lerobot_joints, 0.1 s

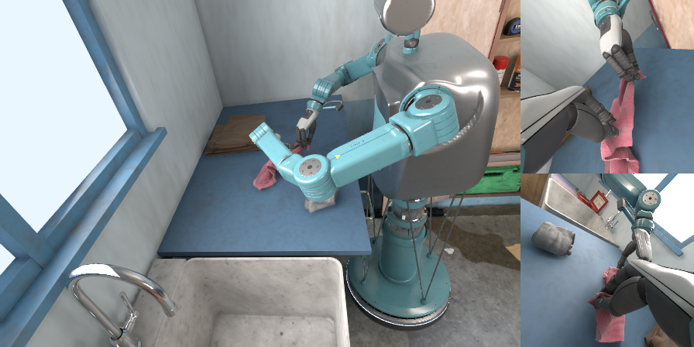R joints 42 54 -54 138 42 -62 27, 380 -114 949, 10 11 -99, 68 72 15, 1, tips 18 38 124, 21 53 126, 9 54 126. L joints 77 21 -79 83 97 -52 -38, 487 -37 951, 1 -14 -99, -2 99 -14, 1, tips 15 -36 125, 21 -51 126, 6 -53 127. Torso joints 327. Base. Camera 316 922 1634, 20 -77 -61, -98 -12 -17
{"right_j1.pos": 41.6, "right_j2.pos": 54.2, "right_j3.pos": -53.9, "right_j4.pos": 138.2, "right_j5.pos": 42.3, "right_j6.pos": -61.7, "right_j7.pos": 27.3, "right_grip.pos": 1, "right_thumb_x.pos": 17.6, "right_thumb_y.pos": 38.0, "right_thumb_z.pos": 124.3, "right_index_x.pos": 21.3, "right_index_y.pos": 53.5, "right_index_z.pos": 126.1, "right_middle_x.pos": 9.1, "right_middle_y.pos": 53.6, "right_middle_z.pos": 125.7, "left_j1.pos": 76.9, "left_j2.pos": 20.9, "left_j3.pos": -79.4, "left_j4.pos": 82.8, "left_j5.pos": 97.0, "left_j6.pos": -52.4, "left_j7.pos": -37.5, "left_grip.pos": 1, "left_thumb_x.pos": 14.8, "left_thumb_y.pos": -35.7, "left_thumb_z.pos": 125.3, "left_index_x.pos": 21.4, "left_index_y.pos": -50.9, "left_index_z.pos": 125.8, "left_middle_x.pos": 6.0, "left_middle_y.pos": -53.1, "left_middle_z.pos": 126.7, "t1.pos": 327.3, "forward.pos": 0.0, "left.pos": 0.0, "turn_left.pos": 0.0}

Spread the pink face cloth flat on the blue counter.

{"right_j1.pos": 45.9, "right_j2.pos": 56.5, "right_j3.pos": -52.3, "right_j4.pos": 134.7, "right_j5.pos": 52.6, "right_j6.pos": -57.7, "right_j7.pos": 19.5, "right_grip.pos": 0, "right_thumb_x.pos": 20.7, "right_thumb_y.pos": 76.2, "right_thumb_z.pos": 103.4, "right_index_x.pos": 18.5, "right_index_y.pos": 25.5, "right_index_z.pos": 110.9, "right_middle_x.pos": 5.1, "right_middle_y.pos": 39.5, "right_middle_z.pos": 117.3, "left_j1.pos": 78.5, "left_j2.pos": 22.9, "left_j3.pos": -79.1, "left_j4.pos": 85.5, "left_j5.pos": 94.0, "left_j6.pos": -50.3, "left_j7.pos": -29.4, "left_grip.pos": 0, "left_thumb_x.pos": 20.9, "left_thumb_y.pos": -79.2, "left_thumb_z.pos": 101.6, "left_index_x.pos": 17.4, "left_index_y.pos": -23.1, "left_index_z.pos": 109.8, "left_middle_x.pos": 4.8, "left_middle_y.pos": -36.2, "left_middle_z.pos": 116.8, "t1.pos": 327.3, "forward.pos": 0.0, "left.pos": 0.1, "turn_left.pos": 0.0}
